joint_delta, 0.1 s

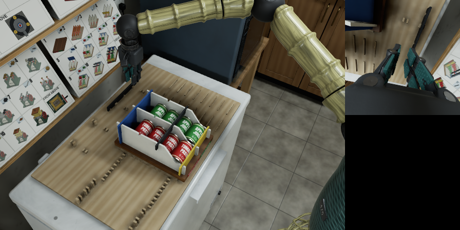R joints 120 48 48 75 -65 -79 -50, 862 -484 976, -1 0 -100, 92 -39 -1, 20. Torso joints 576. Camera 600 485 1884, 6 -66 -75, -99 -14 4

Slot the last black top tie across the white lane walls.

R472489496452503515465500
